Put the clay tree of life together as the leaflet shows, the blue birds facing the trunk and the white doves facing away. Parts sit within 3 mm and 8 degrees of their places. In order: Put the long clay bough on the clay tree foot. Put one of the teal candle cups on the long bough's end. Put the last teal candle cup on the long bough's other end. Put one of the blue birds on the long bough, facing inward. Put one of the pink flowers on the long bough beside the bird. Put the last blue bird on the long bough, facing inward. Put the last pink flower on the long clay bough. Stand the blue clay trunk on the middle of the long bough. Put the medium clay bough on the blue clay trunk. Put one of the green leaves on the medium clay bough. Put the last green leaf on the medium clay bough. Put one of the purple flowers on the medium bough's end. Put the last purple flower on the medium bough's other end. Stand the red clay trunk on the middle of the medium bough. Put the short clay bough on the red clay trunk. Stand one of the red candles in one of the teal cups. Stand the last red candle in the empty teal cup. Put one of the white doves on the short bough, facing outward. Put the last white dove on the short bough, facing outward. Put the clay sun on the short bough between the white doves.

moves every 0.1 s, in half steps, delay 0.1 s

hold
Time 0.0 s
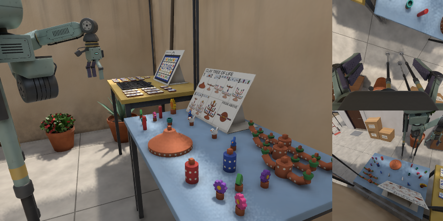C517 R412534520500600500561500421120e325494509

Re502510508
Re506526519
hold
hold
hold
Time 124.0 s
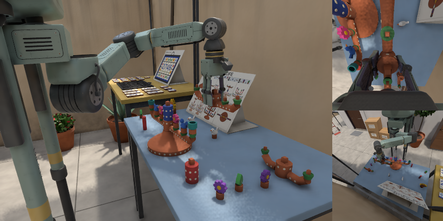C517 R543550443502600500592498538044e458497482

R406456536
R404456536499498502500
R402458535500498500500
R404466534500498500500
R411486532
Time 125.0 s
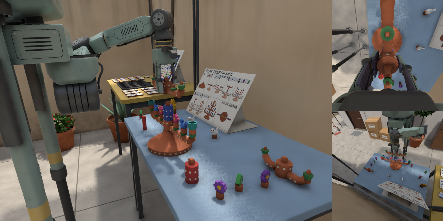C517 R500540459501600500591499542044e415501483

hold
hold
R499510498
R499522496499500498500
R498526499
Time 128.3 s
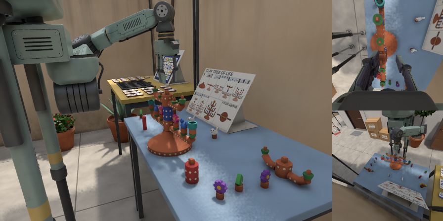C517 R502531467501600501591499541043e417498483

R499540602509506504500e488494495
R481540599511504503500e481510499
R470542596511504503500e473524502
R458544593509504502500e465528500
R450544592509506504500
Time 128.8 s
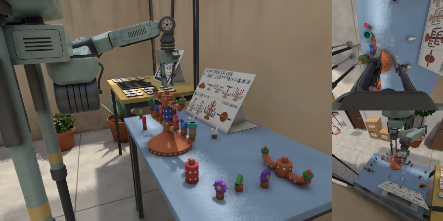C517 R502540493498600507593499537029e415500483

R443540590511506503500
R440540586511506503500
R437540585509504504500
R439540582509504504500
R437540583511506503500
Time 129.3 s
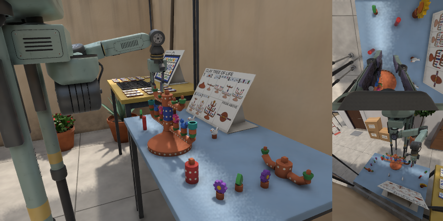C517 R487552519495599516595499532029e405507482

R438538581511506503500
R436540581509504504500
R439540582509504502500
R442544579509506502500
R441550576509504502500
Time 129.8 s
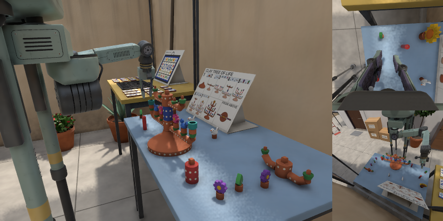C517 R472561538494597523596500528029e397513480

R452560564507504502500
R464564548
R481556526
R493544510
R500524500
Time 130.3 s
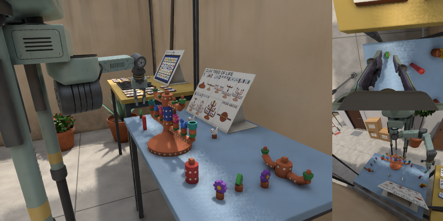C517 R459577555493596528597500525029e394521480

R499508498502500499500
R500500500
hold
hold
hold
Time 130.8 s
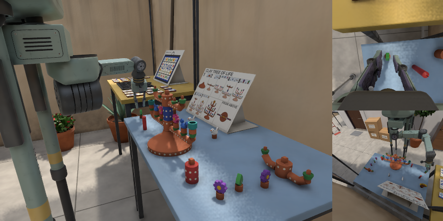C517 R459580555494596529597499525029e394522480

R500518500
R499536498501500502500
R501548498
R502546499
R500536500e501528502
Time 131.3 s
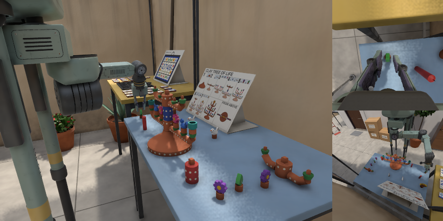C517 R459586555493595529597500525029e394525480

R500526500e498520499
R500514500
hold
hold
R500498500500500500471
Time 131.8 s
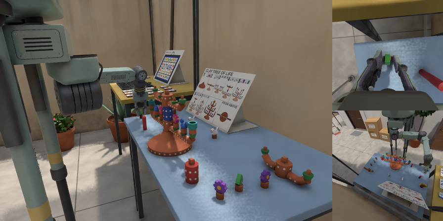C517 R459592555493596529597500525029e394529480

hold
R500500500
hold
hold
hold
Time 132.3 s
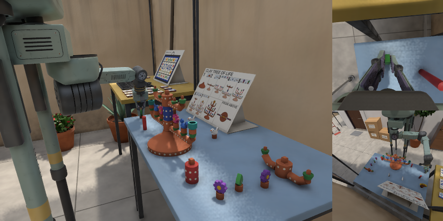C517 R459592555493595529597500525012e394529480

hold
hold
hold
hold
hold
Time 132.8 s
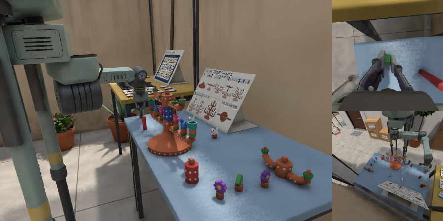C517 R459592555493595529597500525012e394529480

hold
R500480500
R500456500
R500426500
R500414500
R500418500
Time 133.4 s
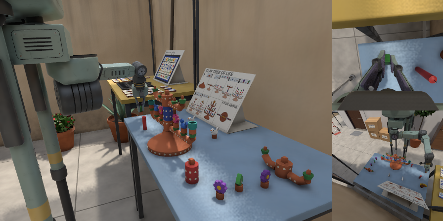C517 R459584555493595529597500525012e394524480

R500438500
R500468500
R500488500
hold
hold
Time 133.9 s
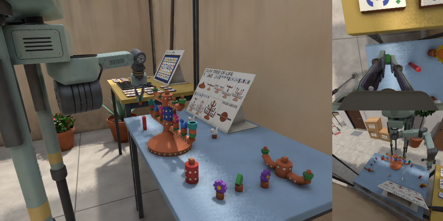C517 R459570555493596529597500525012e395517479

hold
B499498500
B497493500
R500500500 B495488500
B493482500
B492478500
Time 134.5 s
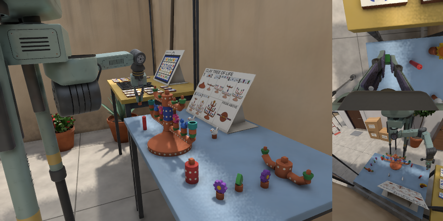C517 R459570553493596529597500525012e395517477

B490473500
B489470500
B487466500
B486463500
B485460500
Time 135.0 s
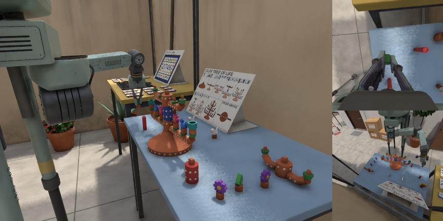C517 R459570535493596529597500525012e394517461

B484458500
B484456499
B484457499
B484457500
B483456500
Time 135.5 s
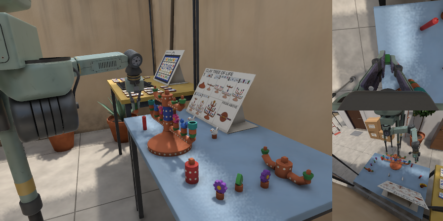C517 R459570511493595529597500525012e394517437

B484458500
B484458500
B486462500
B486464500
B488468500
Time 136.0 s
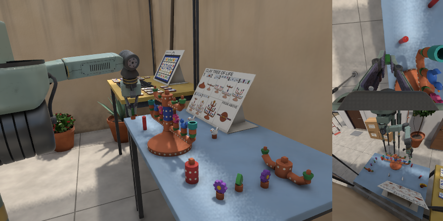C517 R458570487493595529597500525012e394517413

B489471500
B491475500
B492479500
B494485500
B496490500
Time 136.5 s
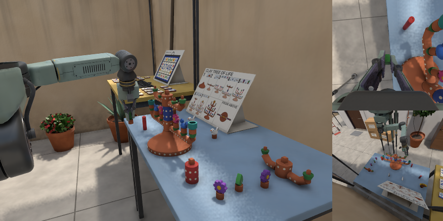C517 R458570473493595529597500525012e393517398

B498495500
hold
hold
R502496501
R515478500
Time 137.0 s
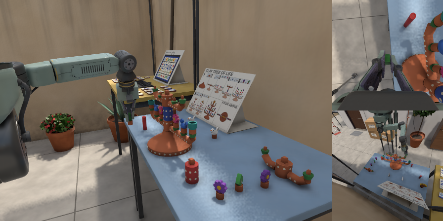C517 R458570471493596529597500525012e393517395

R529456500500498500500
R546436501500494500500
R555422503500490500500
R559416502500490500500
R559414502500490500500
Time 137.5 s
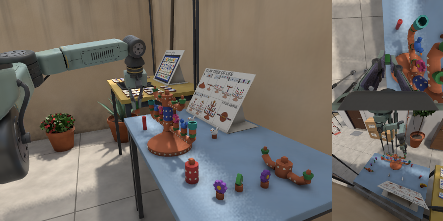C517 R468555471492596528596500530012e402510398

R561414501500488500500
R561414503500488500500
R561416503502490501500
R563418502502490499500
R563440501500492500500
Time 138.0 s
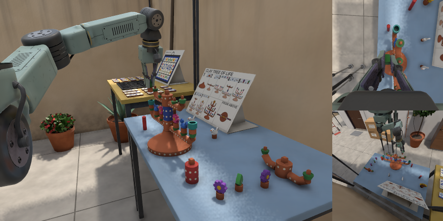C517 R484532472489596527592500539012e421499400

R554468501500494500500
R534500503
R511522501
R500522500
hold
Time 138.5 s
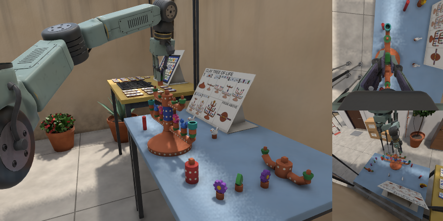C517 R494529472488596527591500542012e435496400

hold
hold
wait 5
R500514500
R500528500500502500500
R501530502
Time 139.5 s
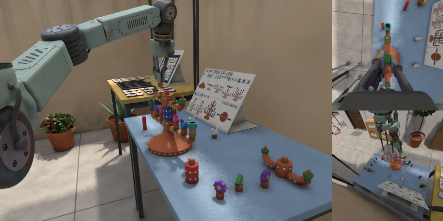C517 R494530472488596527591500542012e434497400

R500522500
R500518500
R500516500
R500514500
R500512500
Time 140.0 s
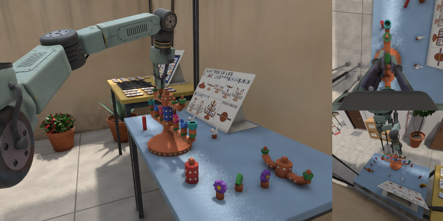C517 R494536472488596527591500541012e432500401

R500510500
R500508500
hold
R500502500
hold
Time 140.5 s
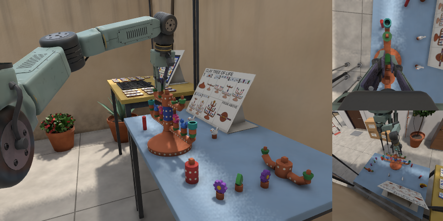C517 R494539472488596527591500541012e431501401

hold
R500500500500500500517
hold
hold
hold
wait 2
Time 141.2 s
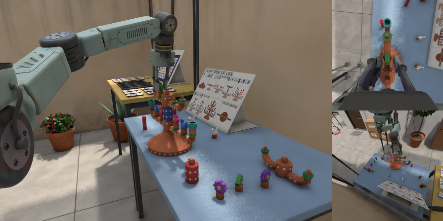C517 R494539472488596527591500541029e431501401

hold
hold
R500478500
R501454498
R514436485500502500500
R532436468500506500500
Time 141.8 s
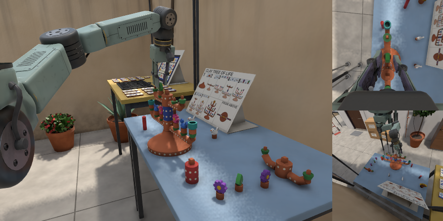C517 R494533472488596527591499541029e432499401

R555466446498514499500
R570504432496520499500
R580530423493528498500
R578540425491532498500e515526510
R575544428489534499500
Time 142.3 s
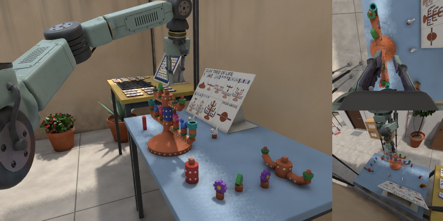C517 R510530456494597525597500525029e437495400

R576548426489536499500
R576546426489534499500
R576544424489534499500
R574546424489534499500
R572546425490534501500
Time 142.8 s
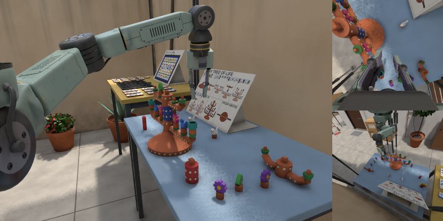C517 R530542436501599517600500494029e444503402

R569548422490534501500
R565548416492534500500
R553548412492534500500
R544546408490534503500
R532550401491534505500
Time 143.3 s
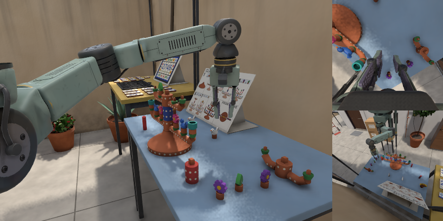C517 R547555414504600508593500463029e455509402

R517548401491534505500
R503548401490532503500
R493552404492528502500
R491564417495520504500
R492570436497514503500
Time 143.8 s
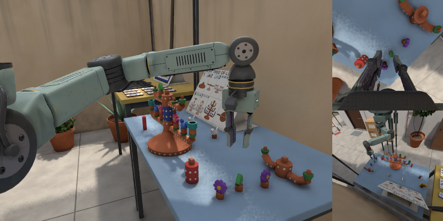C517 R549567391502600502580500440029e459517402

R496564464
R499546488
R500524500
hold
hold
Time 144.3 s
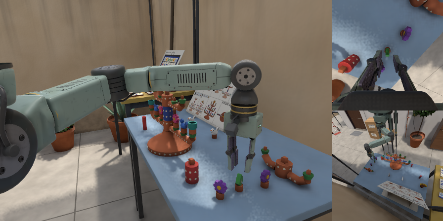C517 R548581382500600500576500435029e460523403

hold
R500518500
R500536500498500499500
R500546500
R499544502
R498536501
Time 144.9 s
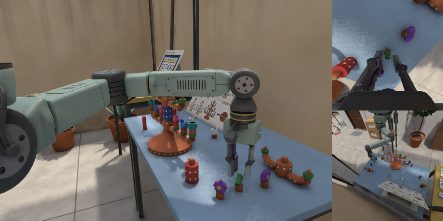C517 R548587382501600499576499435029e460527403

R500524500
R500512500
R500506500
hold
R500500500500500500471
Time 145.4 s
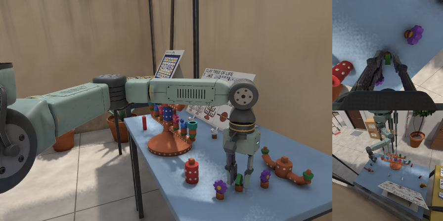C517 R548593382501600499576499435029e460529403

hold
hold
hold
hold
hold
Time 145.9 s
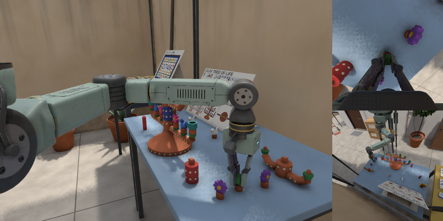C517 R548593382501600499576499435012e460530403

hold
hold
hold
hold
R500478500e502496499
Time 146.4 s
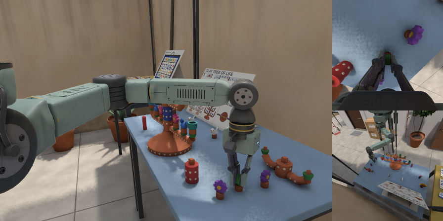C517 R548593382501600499576499435012e460530403

R500454500500498500500
R499426502500494500500
R497406505500486500500
R495394510500476500500
R491394513501470502500
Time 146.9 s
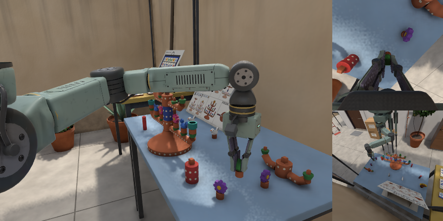C517 R548578382501600499579498439012e459523403

R485396521501466502500
R481398528500464500500
R474402539498462501500
R468410547498464501500
R462420561500464500500
